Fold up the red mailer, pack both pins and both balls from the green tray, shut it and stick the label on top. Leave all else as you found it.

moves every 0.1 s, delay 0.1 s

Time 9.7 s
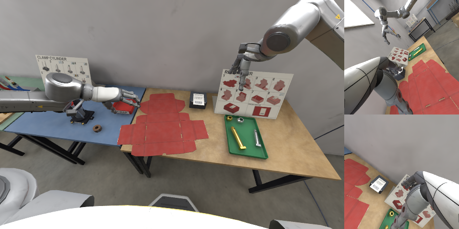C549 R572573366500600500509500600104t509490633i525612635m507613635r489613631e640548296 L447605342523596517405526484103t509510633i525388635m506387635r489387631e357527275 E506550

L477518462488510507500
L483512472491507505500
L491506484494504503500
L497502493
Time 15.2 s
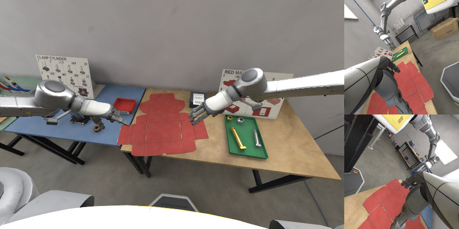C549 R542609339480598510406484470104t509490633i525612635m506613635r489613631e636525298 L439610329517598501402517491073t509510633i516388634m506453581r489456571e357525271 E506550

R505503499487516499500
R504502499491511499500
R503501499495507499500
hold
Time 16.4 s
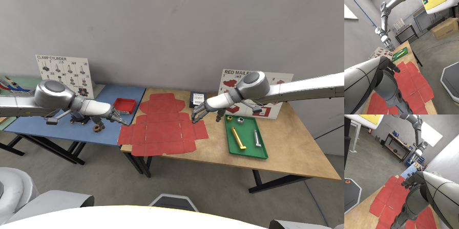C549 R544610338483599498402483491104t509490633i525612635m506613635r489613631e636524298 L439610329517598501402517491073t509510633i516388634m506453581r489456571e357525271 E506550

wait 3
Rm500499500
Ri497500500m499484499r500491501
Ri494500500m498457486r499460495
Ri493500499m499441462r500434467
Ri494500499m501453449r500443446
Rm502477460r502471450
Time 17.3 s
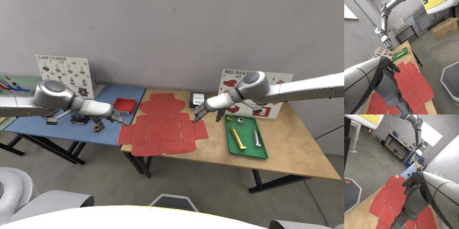C549 R544610338483599498402483491079t509490633i519612634m505560611r487558615e636524298 L439610329517598501402517491073t509510633i516388634m506453581r489456571e357525271 E506550

Rm501494480r501494473
Rr501498491
Rr500500495
Rm500500499
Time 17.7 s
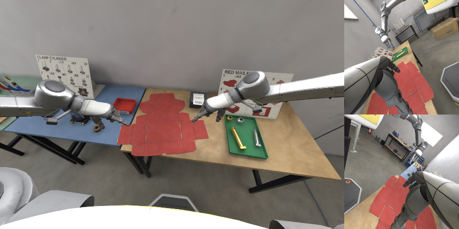C549 R544610338483599499402483491073t509490633i516612634m506547581r489542575e636524298 L439610329517598501402517491073t509510633i516388634m506453581r489456571e357525271 E506550

hold
hold
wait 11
R499512498t501505501i500492502 L502512498t501495501i500507501
R497524497t501508501i500488502 L504525497t501492501i500510501
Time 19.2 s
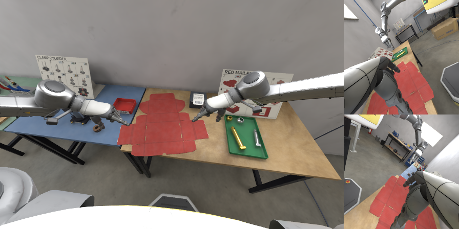C549 R544610338483599499402483491073t509490633i516612634m507547580r489543572e636525298 L439610329517598502402517492073t509510633i516388634m506453581r489456571e357525272 E506550

R496531496t502511500i500486501 L506531498t502489501i500512501
R495531497t502510500i500488499 L506531498t502490500i500510500
R496531496t502510499i500490495 L505530497t502491500i500510497
R496530495t502510496i500490492 L505530496t502491496i500511493
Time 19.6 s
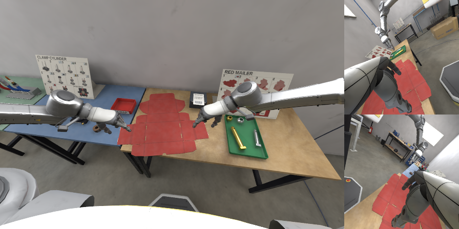C549 R542623337483599498402483491052t511503634i516595635m507547580r489543572e635535302 L441624328517598501402517491053t511497634i516403635m506453581r489456571e358532278 E506550

R496530496t502510493i500490490 L505530496t502490493i500511490
R496531496t502510490i500490492 L506530496t503490490i500510491
R496531496t503510492i501490496 L506530497t502490491i500510495
R496530496t502510495i501490499 L506530497t502490495i501510498
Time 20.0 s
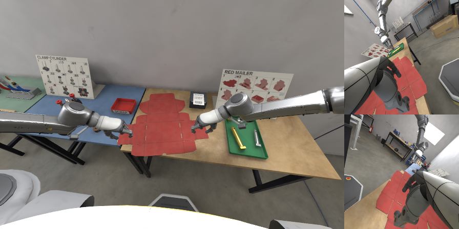C549 R540637336483599498402483491032t514516625i516581624m507547580r489543572e633545304 L443637327517598501402517491033t514485626i517417625m506453581r489456571e358541283 E506550

R496530496t502509498i501495500 L505531497t502491498i501510500
R496530496i501495500 L505531497i501506499
R495530496t501504500 L505530497t501496500i501504500
R496528497t500503500i500497500 L505528497t500496500i500502500
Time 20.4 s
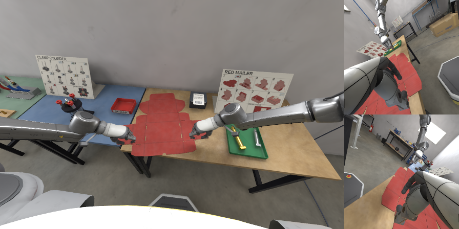C549 R538650335483599498402483491018t516525622i518574624m507547580r489543572e631556306 L445650326518598501402518492018t515475623i518427624m506453580r489456571e360551287 E506550

R498518497t501503500 L504517497
Rt500501499i500498499 L502505498t500499499i500502499
Rt500505499i501493498m500500498r500500498 Lt500496498i500505498m500500498r500500499
Rt500500501i500499500m500500501r500500499 L500499499t500498500i500500499m501500500r501500500
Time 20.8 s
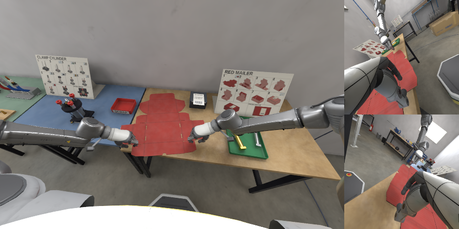C549 R537656334483599498402483491014t516528622i518571623m507547580r489543572e630560306 L446656326517598501402517491015t516472622i518429624m506453580r489456571e360555287 E506550

R500500499t500503500i500497500m500500499 L500500499i500499500
R500505500t500500501i499503501m500500501r500500501 L501505500m500500501
R499511500 L502511500
R499514500 L503514500500499500500r499500500
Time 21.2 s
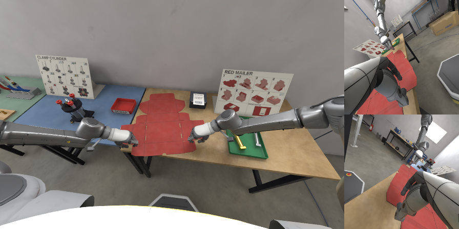C549 R537658334483599498402483491011t516530622i518570623m507547579r489543571e629562306 L447658326517598501402517492013t516470622i518429623m507453580r490456571e361557288 E506550

R499514501i500501500 L503513500
R499513500 L503513500
R499512500 L503512500
R500508499 L502508499
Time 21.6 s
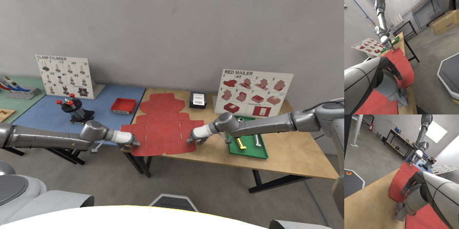C549 R536663335483598498402483491012t516530622i518571624m507547580r489543571e628566306 L448664327518598501402518491012t516470622i518429623m507453580r489456571e362562289 E506550

hold
L501505499
hold
R500504499t500498502
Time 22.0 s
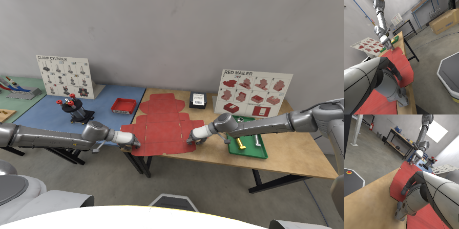C549 R536664336484599499402484491011t517531621i518571624m507547580r489543571e627566308 L447664328516599502402517491012t517469621i518429623m507453580r489456571e362562290 E506550

R500503499 L501503499t500501503
R500501499 L502501499
R498501499 L504501499
R495501499t500498502 L506502499
R494502499 L508502499
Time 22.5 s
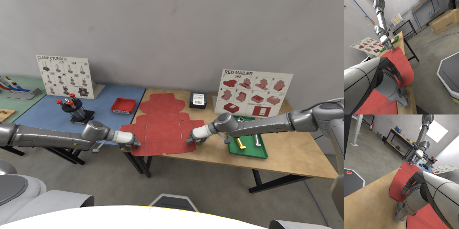C549 R536664335484599499402483491013t516530622i518571624m507547580r489543571e627566308 L448663327517599502402517491013t516470622i518429623m507453580r489456571e362562290 E506550

R494502499t500499502 L508502499t500500502
R496502499500500501500
hold
R498501499t500502501 L502501500t501497501
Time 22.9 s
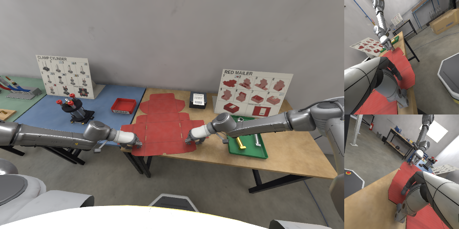C549 R534663335483599498402483491015t516527623i518571624m507547580r489543571e626566308 L450663328517599502402517491015t516472623i518429623m507453580r489456571e363562291 E506550

R498498499t501503501 L503498500
R498494499t501504501 L503494500t501496500
R497489499t501505500 L504490499t501495500
R496484498t501507499 L505484498t501494499
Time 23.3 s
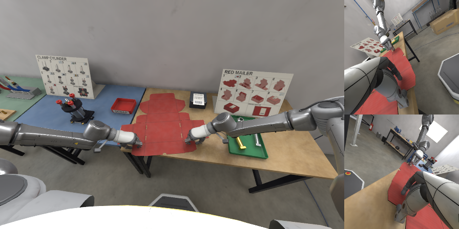C549 R534662335483599498402483491017t515525624i518571624m507547580r489543571e627564308 L450662327517599501402517490016t516474624i518429623m507453580r489456571e363560291 E506550

R494481498t502508498 L507481498t502493498
R491481497t502510497 L510481499t502491497
R488482498 L513482500t502490497
R485484498t502512496 L516483500t502488497
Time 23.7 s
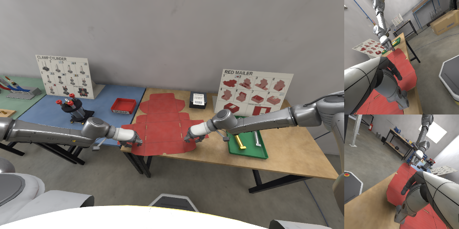C549 R531655335483599499402483492019t515524624i518571624m507547580r489543571e626558310 L453655327517599502402517490019t515476624i518429623m507453580r489456571e363555292 E506550

R483486498t503514496 L518485500t503486496
R481490497t503515496 L521489501t503485496
R479494497t503515498 L523493501t503484497
R478498496 L523497500
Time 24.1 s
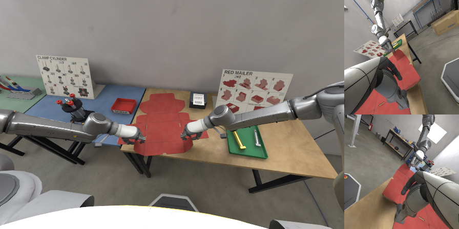C549 R525648335483599499402483491012t517531619i518571624m507547580r489543571e622553314 L459648329516599502402517490014t516471620i518429623m507453580r489456571e365551298 E506550

R479501495t501507500 L523501499t501491501
R480501496t500501502 L522503498t500500503
R480500497t500498502 L522502499t499503503
R479504496t499496502 L522504499t499505502
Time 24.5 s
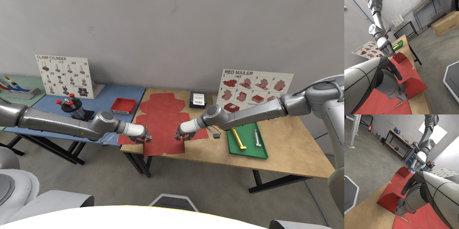C549 R516648333483599498402483491004t518539620i518571624m507547580r489543571e616554317 L468648328517599501402517491003t518460620i518429623m507453580r489456571e370553304 E506550

R480509497500500502500t499495502 L522509500500500499500t499505502
R482514497500500506500t499495501 L520514501501500495500t499506502
R484518498500500511500t499495501 L518518501501500489500t499505501
R489522498499500514500t499496501 L512521499502500486500t499505501
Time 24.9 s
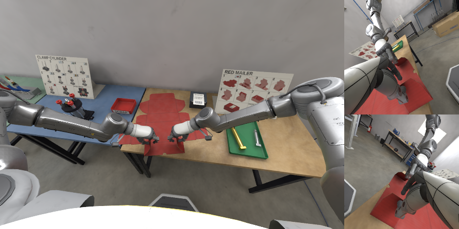C549 R508653332478597498403478491009t517534622i518571624m507547580r489543571e613566317 L476653329522598501403522491009t517467622i518429623m507453580r489456571e372565304 E506550

R493523498499500514500 L507522499502500486500
R498515498500501510500t500497501 L503515499502499490500
R500505499 L500505500t500502500
R504492500500500503500t500498500 L497492499501500497500
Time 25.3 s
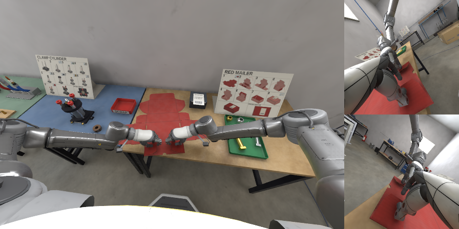C549 R504660332463593496408462492012t516531623i518571624m507547580r489543571e616583309 L480660330537593503408537491012t516470623i518429623m507453580r489456571e371581294 E506550

R506483500500500504500 L495483499501500496500
R508478500500500505500 L494478499501500495500
R509476499500500505500 L492476498500500496500
R515467500t500500499 L485467497500500497500
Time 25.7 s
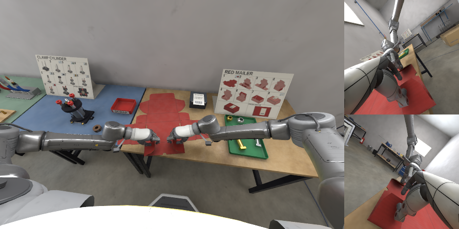C549 R506653332458591496410458492014t516529623i518571624m507547580r489543571e621581306 L477653330542591504410542492014t516471623i518429623m507453580r489456571e367578290 E506550

R524461504500500500500t500501499 L477461500500500500500t500499500
R528472517500500495500 L471473512500500505500
R529490530500500491500t500501500 L468490526499500509500
R529501540500500489500 L466501535498500511500
